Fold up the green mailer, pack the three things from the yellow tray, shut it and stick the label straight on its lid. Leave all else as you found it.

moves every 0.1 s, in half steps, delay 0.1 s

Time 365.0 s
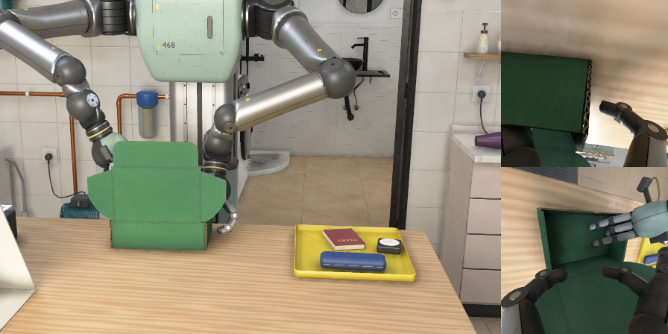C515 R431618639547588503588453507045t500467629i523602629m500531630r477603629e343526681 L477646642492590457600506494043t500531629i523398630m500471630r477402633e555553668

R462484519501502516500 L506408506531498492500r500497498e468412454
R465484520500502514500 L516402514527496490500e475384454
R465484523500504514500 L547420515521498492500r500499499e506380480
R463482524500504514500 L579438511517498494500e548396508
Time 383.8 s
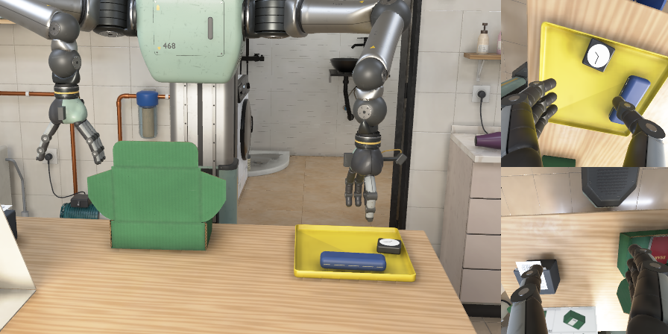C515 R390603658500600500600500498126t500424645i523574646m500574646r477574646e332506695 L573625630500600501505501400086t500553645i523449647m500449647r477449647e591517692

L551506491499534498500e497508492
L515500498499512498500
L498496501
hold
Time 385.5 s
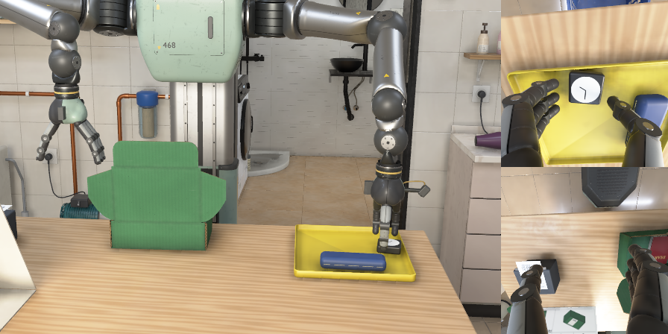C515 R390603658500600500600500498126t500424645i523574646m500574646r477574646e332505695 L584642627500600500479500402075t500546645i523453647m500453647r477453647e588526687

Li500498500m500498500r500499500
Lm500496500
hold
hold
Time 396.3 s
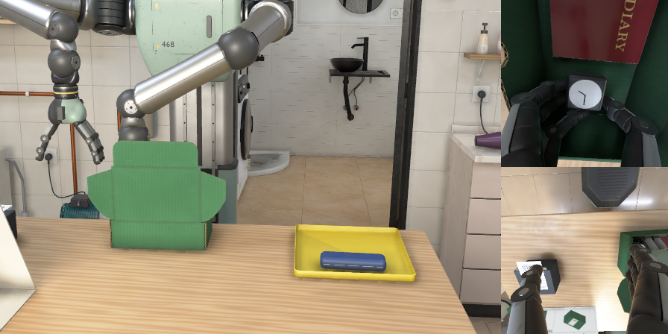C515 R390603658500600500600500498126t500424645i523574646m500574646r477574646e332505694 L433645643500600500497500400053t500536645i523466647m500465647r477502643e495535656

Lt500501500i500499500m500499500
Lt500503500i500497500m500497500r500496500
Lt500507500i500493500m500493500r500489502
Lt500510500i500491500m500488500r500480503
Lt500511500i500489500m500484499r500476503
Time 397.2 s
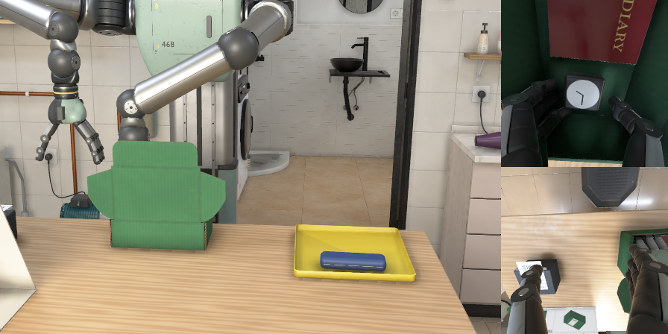C515 R390603658500600500600500498126t500424645i523574646m500574646r477574646e332505694 L433645643500600500497500400080t500547645i523452647m500450647r477470646e495535656

Li500502500
L502496503t500499500i500502500m500499499
Lt500497500i500502500m500504500
Li500502500m500505500
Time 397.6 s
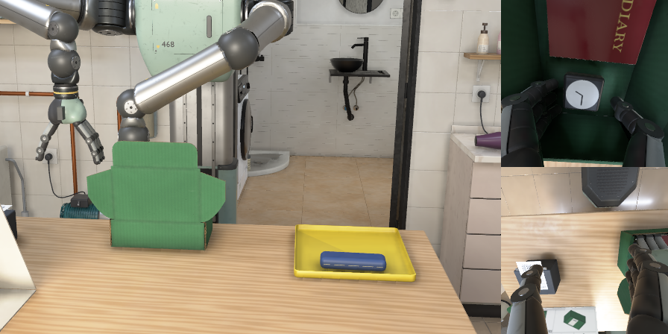C515 R390603658500600500600500498126t500424645i523574646m500574646r477574646e332505694 L433645643500600500497500400083t500550645i523453647m500449647r477456646e495535656

L501490502i500501500m500501500r500501500
L502450503t500493500i500503500m500502500r500504500
L505408504t500488499i500506500m500505500r500507500e517440486
L512390504t500487499i500507500m500506500e524430485
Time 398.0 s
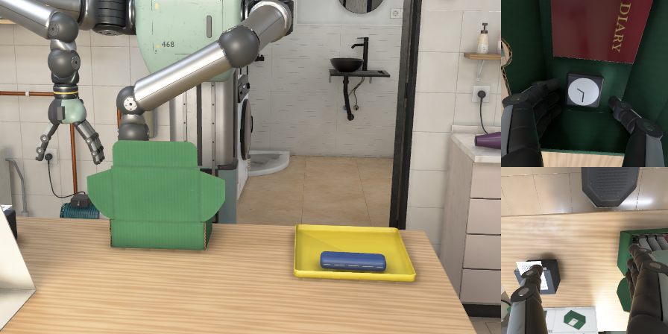C515 R390603658500600500600500498126t500424645i523574646m500574646r477574646e332505694 L433641643500600500497500400076t500546645i523455647m500452647r477456646e496533656

L524398508t500504500i500499500m500502500r500497500e533436488
L559424510m500499500
L592460510
L608482509
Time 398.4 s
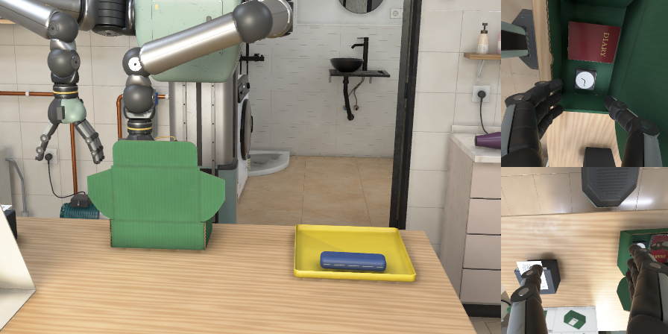C515 R390603658500600500600500498126t500424645i523574646m500574646r477574646e332505694 L439620644500600499497499400068t500542645i523457647m500456647r477458646e506518653

L614490508
L612494512
L612494512e602488515
L612492512e602484522
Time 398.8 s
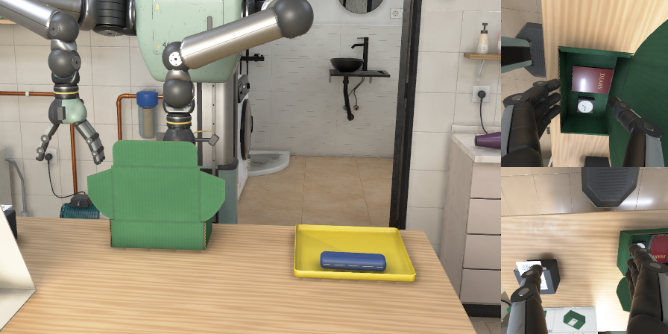C515 R390603658500600500600500498126t500424645i523574646m500574646r477574646e332505694 L463618646500600500497500400073t500546645i523456647m500455647r477456646e529516653

L611492510e599488529
L614494510e602490537
L611496507e596492543
L610496498e593494549
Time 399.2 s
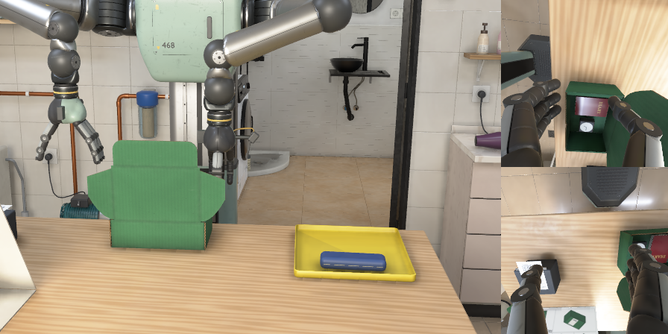C515 R390603658500600500600500498126t500424645i523574646m500574646r477574646e332505695 L487616648500600500497500400074t500546645i523456647m500455647r477456646e552513659

L607498486e582496550
L601504469e564500544
L595510451500502500500
L589514438
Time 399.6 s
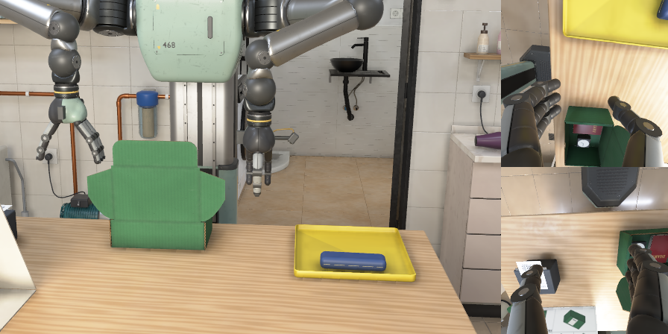C515 R390602658500600500600500498126t500424645i523574646m500574646r477574646e332505695 L511616644500600500497500400074t500546645i523456647m500455647r477455646e571512670

L583512430499502498500
L579514426499504498500
L580514425
L580514428500502500500e489504490
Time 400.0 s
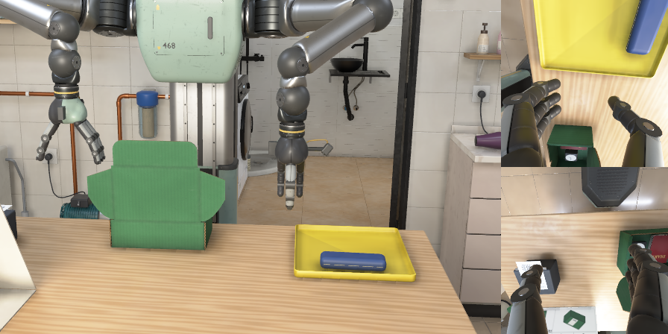C515 R390603658500600500600500498126t500424645i523574646m500574646r477574646e332505695 L529620629500600500495500400074t500546645i523456647m500455647r477455646e576513675

L580514428499502498500e482502483
L580514425497504499500
L580516428
L580516428499502498500e461534468
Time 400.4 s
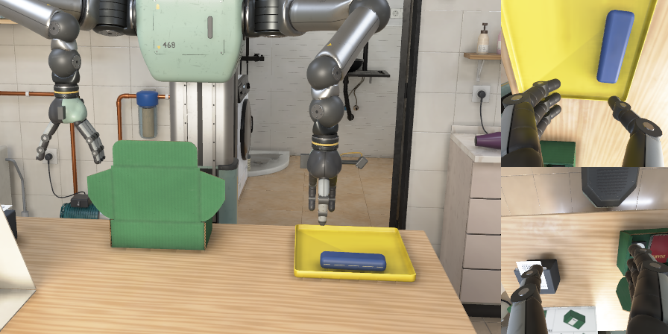C515 R390602658500600500600500498126t500424645i523574646m500574646r477574646e332505695 L547623613500600501493501400074t500546645i523456647m500455647r477455646e574515672

L573512432499502498500e454540465
L543506460497502499500e469524477
L514498489
hold
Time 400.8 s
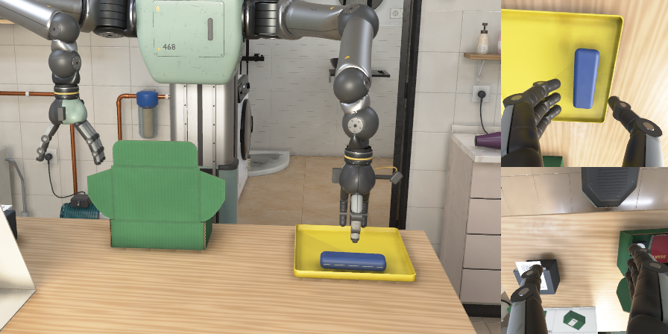C515 R390603658500600500600500498126t500424645i523574646m500574646r477574646e332505695 L562626599500600501491501400074t500546645i523456647m500455647r477455646e567521667

hold
hold
L498498501
hold
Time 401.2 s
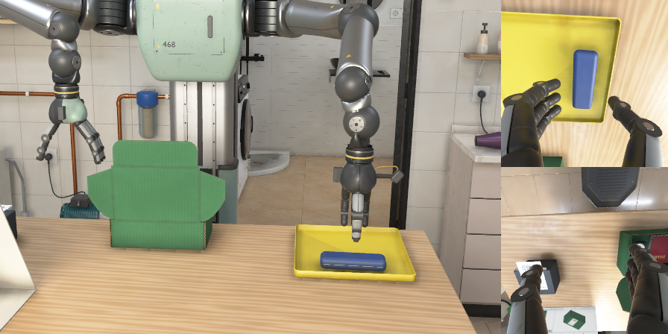C515 R390603659500600500600500498126t500424645i523574646m500574646r477574646e332505695 L562626599500600500491500400074t500546645i523456647m500455647r477455646e567520667

L497500502
hold
hold
hold
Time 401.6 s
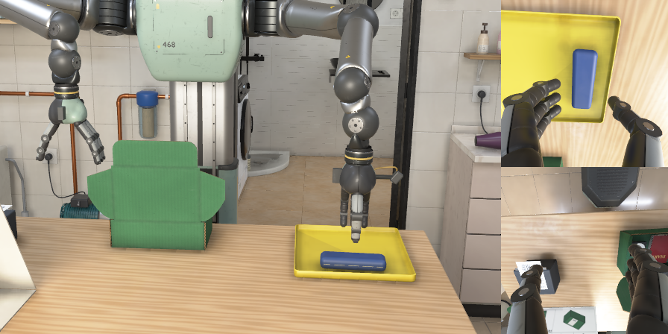C515 R390603658500600500600500498126t500424645i523574646m500574646r477574646e332505695 L561626599500600500491500400074t500546645i523456647m500455647r477455646e567521667

L502536506
L501572509
L500570507
L499550503500500500500
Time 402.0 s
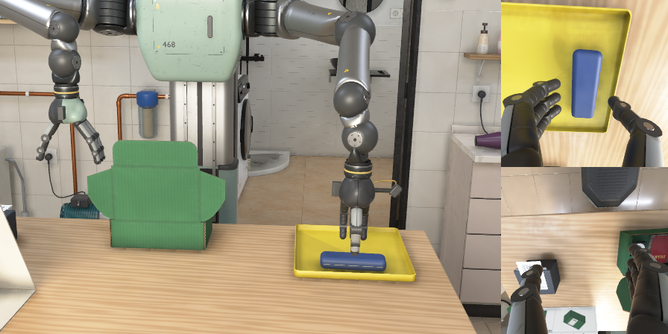C515 R390603658500600500600500498126t500424645i523574646m500574646r477574646e332505695 L562636600500600500491500400074t500546645i523456647m500455647r477455646e565525666

L499538503
L500532504
L500520504
hold
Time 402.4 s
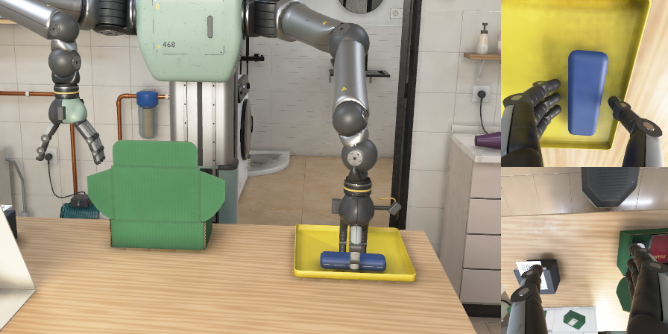C515 R390603658500600500600500498126t500424645i523574646m500574646r477574646e332505695 L562644600500600500491500400074t500546645i523456647m500455647r477455646e561532664

hold
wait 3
L500496504
hold
hold
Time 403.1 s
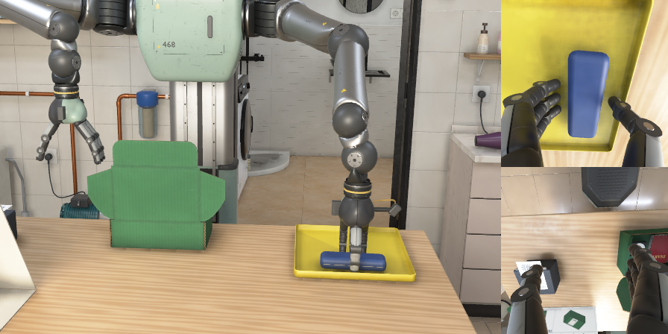C515 R390603658500600500600500498126t500424645i523574646m500574646r477574646e332505695 L562645600500600500491500400074t500546645i523456647m500455647r477455646e561533664

hold
Lt500497500i500504500m500504500r500504500
Lt500495500i500505500m500505500r500505500
Li500505500m500505500r500505500
Lt500495500i500505500m500505500r500505500
Lt500495500i500505500m500505500r500505500
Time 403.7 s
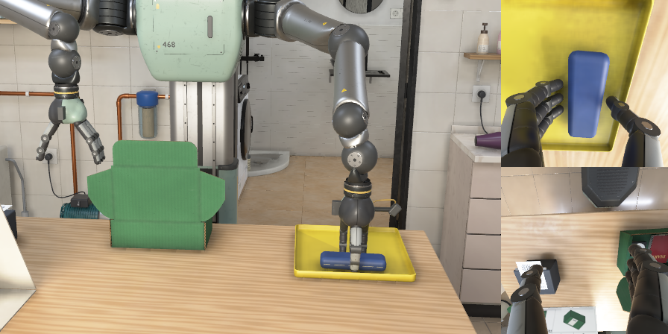C515 R390603658500600500600500498126t500424645i523574646m500574646r477574646e332505695 L562645600500600500491500400066t500543645i523460647m500460647r477460646e561533665

Lt500495500i500505500m500505500r500505500
Lt500495500i500505500m500505500r500505500
Lt500495500i500505500m500505500r500505500
Lt500495500i500505500m500505500r500505500
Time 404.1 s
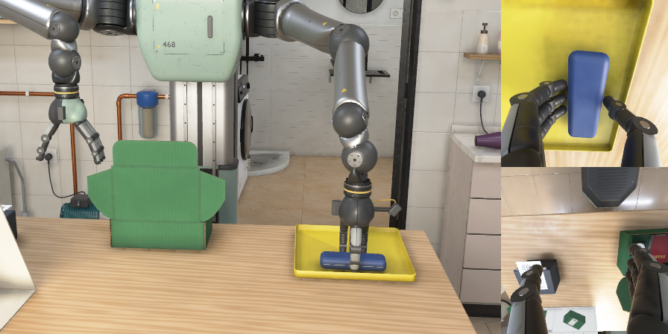C515 R390603658500600500600500498126t500424645i523574646m500574646r477574646e332505695 L562645600500600500491500400055t500538645i523465647m500465647r477465646e561533665

Lt500495500i500505500m500505500r500505500
Lt500499500i500505500m500505500r500505500
Lt500499500i500501500m500501500r500500501
Lt500491498i500503499m500503499r500503499
Lt500483496i500506498m500506498r500506498
Lt500479495i500509498m500509498r500509498
hold
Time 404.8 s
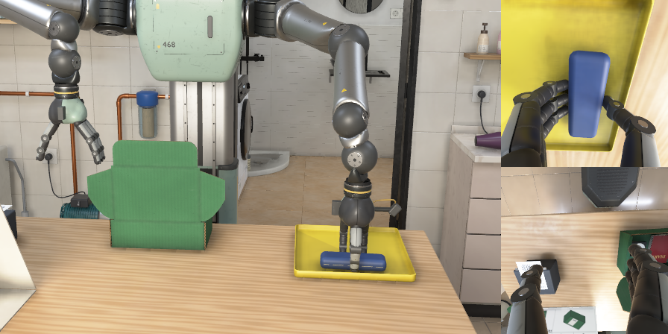C515 R390603658500600500600500498126t500424645i523574646m500574646r477574646e332505695 L562645600500600500491500400047t500534645i523469646m500469646r477469646e561533665

Li500510498m500510498r500510498
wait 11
L498480504
L499448503
L499424503
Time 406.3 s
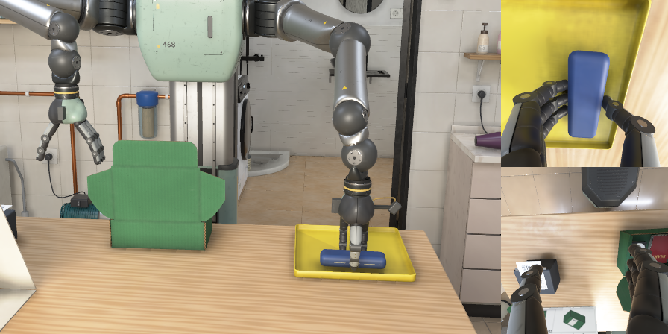C515 R390603658500600500600500498126t500424645i523574646m500574646r477574646e332505695 L562642600500600500491500400047t500533645i523469646m500469646r477469646e562532665

L500418504
L493422512
L479426523
L459440540
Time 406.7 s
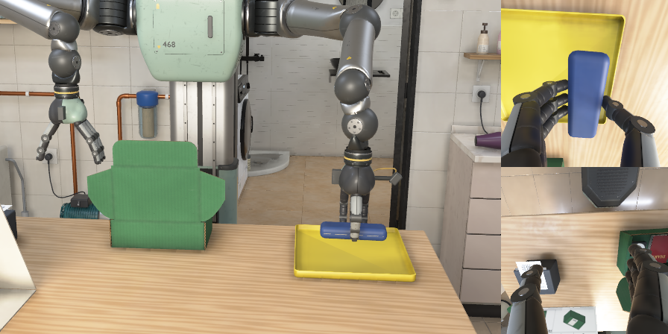C515 R390603658500600500600500498126t500424645i523574646m500574646r477574646e332505695 L561625601500600500491500400047t500533645i523469646m500469646r477469646e568521668

L438464559500498500500e530470524
L428482572500496500500
L423490576
L424492575503498501500
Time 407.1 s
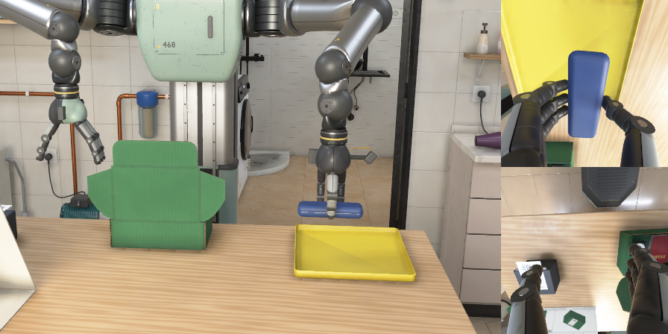C515 R390603658500600500600500498126t500424645i523574646m500574646r477574646e332505695 L548619614500600499492499400047t500533645i523469646m500469646r477469646e576515674

L421494574503498501500
L423494573
L421494574501498502500
L424494575501496502500
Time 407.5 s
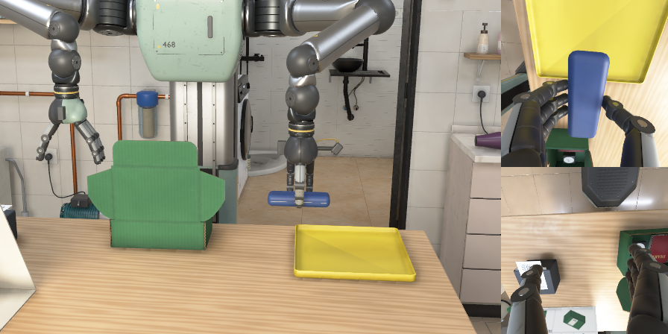C515 R390603658500600500600500498126t500424645i523574646m500574646r477574646e332505694 L531618629500600500494500400047t500533645i523469646m500469646r477469646e578515676

L423494576e483500485
L419494571500498500500e468496473
L413496560500498500500e455502463
L405498544e439506453
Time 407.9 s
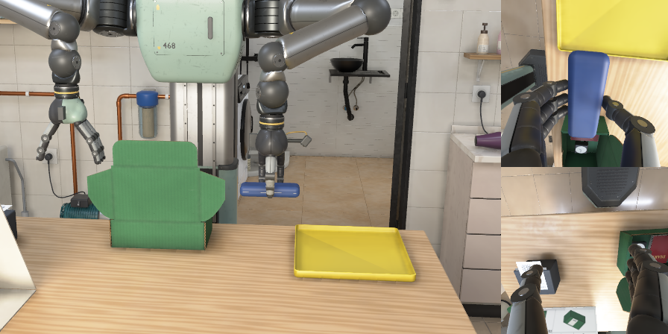C515 R390602658500600500600500498126t500424645i523574646m500574646r477574646e332505695 L513617644500600499496499400047t500533645i523469646m500469646r477469646e575515673

L401504528e423508447
L398504511e413506446
L396506500e404512450
L397508495501498502500e399512458
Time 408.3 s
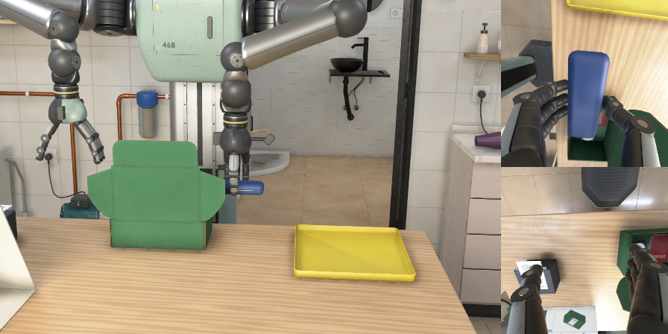C515 R390603658500600500600500498126t500424645i523574646m500574646r477574646e332505695 L491618649500600500496500400047t500533645i523469646m500469646r477469646e559516662

L395508491
L396508490
L398508492500500500500
L400506493
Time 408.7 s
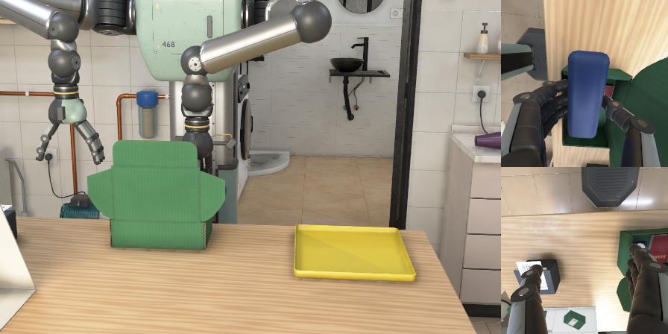C515 R390603658500600500600500498126t500424645i523574646m500574646r477574646e332505694 L468620646500600500497500400047t500533645i523469646m500469646r477469646e537519654

L398508492
L420506494
L464502499
hold
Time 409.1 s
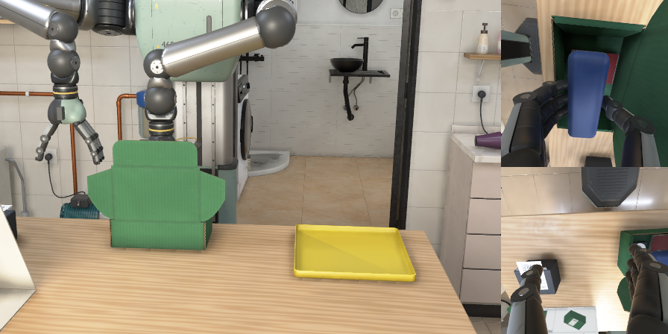C515 R390603658500600500600500498126t500424645i523574646m500574646r477574646e332505694 L449622645500600501497501400047t500533645i523469646m500469646r477469646e517522652

hold
hold
hold
hold
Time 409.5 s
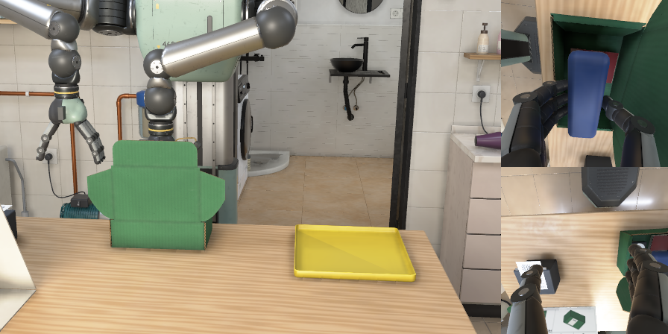C515 R390603658500600500600500498126t500424645i523574646m500574646r477574646e332505694 L449622645500600500497500400047t500533645i523469646m500469646r477469646e516522652

L500498500
L503498501
hold
hold
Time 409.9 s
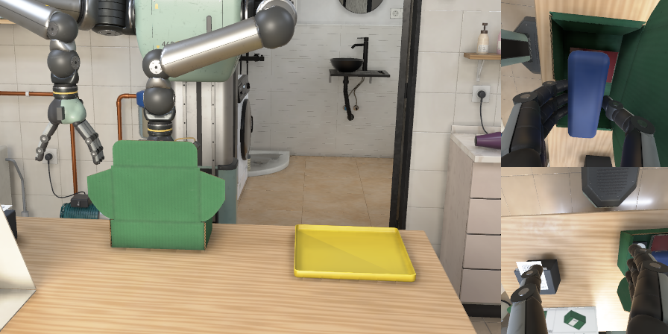C515 R390603658500600500600500498126t500424645i523574646m500574646r477574646e332505695 L449622644500600500497500400047t500533645i523469646m500469646r477469646e516522652

hold
L502522499499500506500
L501544497500502512500
L503554498499502510500
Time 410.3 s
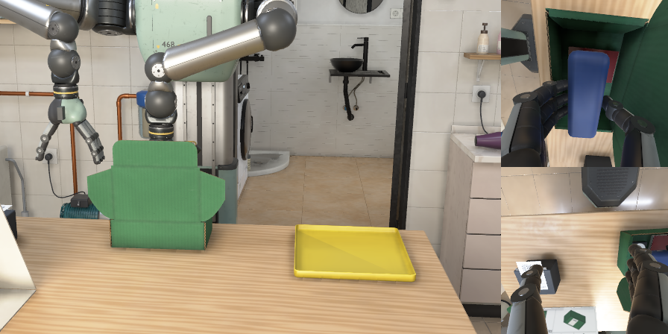C515 R390603658500600500600500498126t500424645i523574646m500574646r477574646e332505694 L449625644497600500497500400047t500533645i523469646m500469646r477469646e517523652

L503552498499500506500
L503544501
L502536503
L499526503e494512502
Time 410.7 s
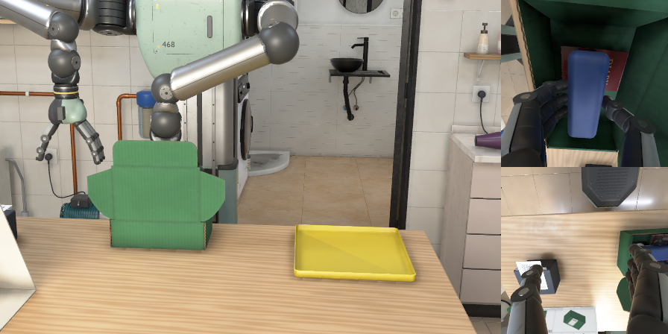C515 R390603658500600500600500498126t500424645i523574646m500574646r477574646e332505694 L449636643494600500496500400047t500533645i523469646m500469646r477469646e519531653

L502522503e496506500
L503510501e498506501
Le498504501
L504498502
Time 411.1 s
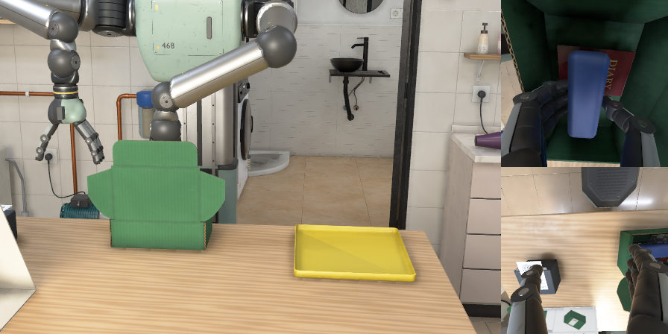C515 R390603658500600500600500498126t500424645i523574646m500574646r477574646e332505695 L449640643494600500496500400047t500533645i523469646m500469646r477469646e518533653

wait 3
Lt500491498i500505499m500505499r500505499
Lt500499500i500501500m500501500r500501500
Lt500501500i500499500m500499500r500499500
hold
Lt500501500i500499500m500499500r500499500
Li500499500m500498500r500498500
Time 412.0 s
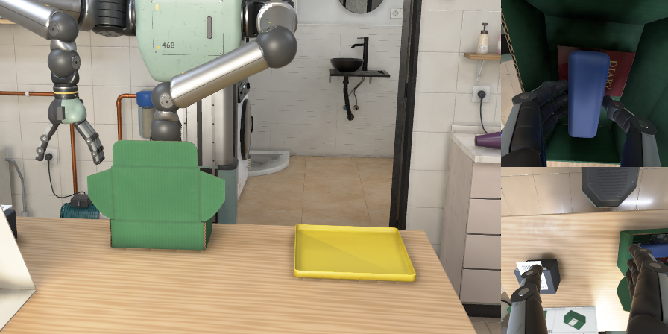C515 R390603658500600500600500498126t500424645i523574646m500574646r477574646e332505695 L449640643494600500496500400050t500536645i523468646m500468646r477468646e518533653

Lt500504500i500495500m500495500r500495500
Lt500508500i500492500m500492500r500492500
Lt500507500
Lt500504500i500495500
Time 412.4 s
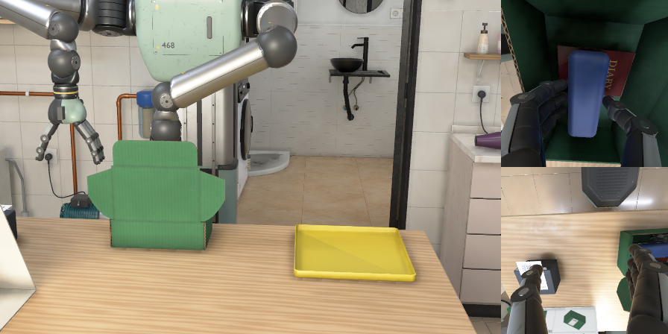C515 R390603658500600500600500498126t500424645i523574646m500574646r477574646e332505695 L449640643494600500496500400057t500539645i523464647m500464646r477464646e518533653

hold
hold
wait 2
L502476503
L502436506
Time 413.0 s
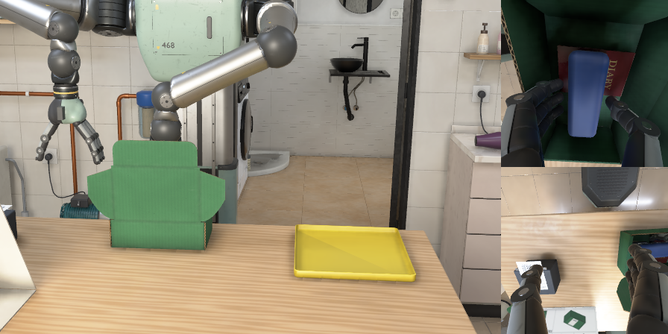C515 R390603658500600500600500498126t500424645i523574646m500574646r477574646e332505695 L449640643494600500496500400065t500542645i523460647m500460646r477460646e518533653

L502408506
L503402508
L503426505
L502464503
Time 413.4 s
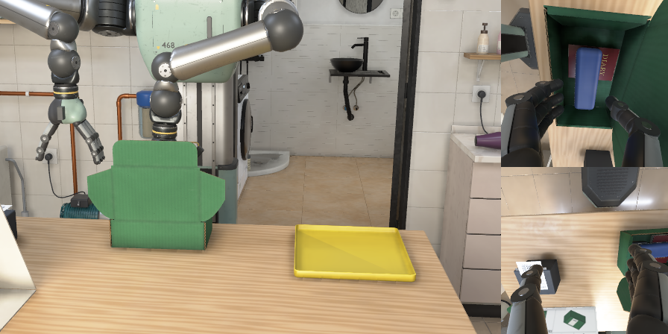C515 R390603658500600500600500498126t500424645i523574646m500574646r477574646e332505695 L449621644493600500496499400065t500542645i523459646m500460646r477460646e521524652

hold
hold
hold
hold
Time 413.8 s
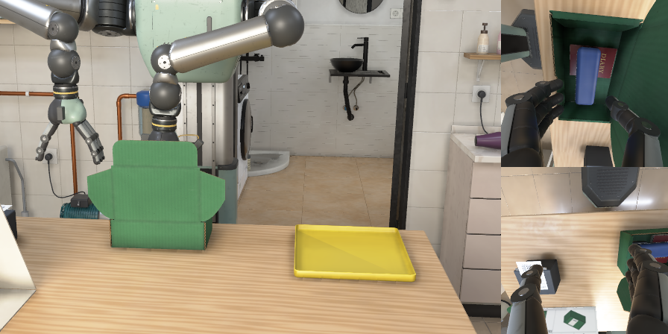C515 R390603658500600500600500498126t500424645i523574646m500574646r477574646e332505695 L449619644494600500497500400065t500542645i523459646m500460646r477460646e521521652

hold
L503498505
hold
hold
L503500501
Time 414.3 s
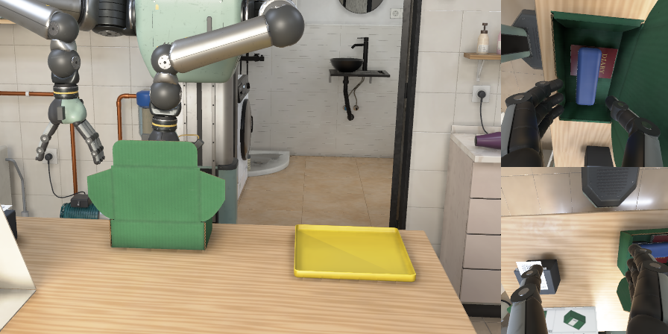C515 R390603658500600500600500498126t500424645i523574646m500574646r477574646e332505695 L449619645494600500496500400065t500542645i523459646m500460646r477460646e521521652

hold
R503498501499498498500t500502500i500497500m500498500r500498500 L505494504t500498500i500502500m500502500r500502500
R505492492493486497500t500506500i500494500m500494500r500494500 L516464506t500495500i500505500m500505500r500505500e516472499
R508488483488472496500t500509500i500491500m500491500r500491500 L529434508t500491500i500509500m500509500r500509500e528440503
